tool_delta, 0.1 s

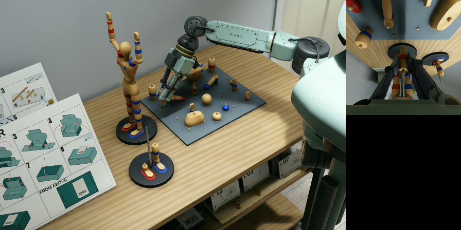R -78 948 1181, -48 81 -34, 57 -1 -82, 21. Base. Camera 1058, -3 66 75, 100 5 0

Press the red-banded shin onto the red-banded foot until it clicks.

R471535471498499499479
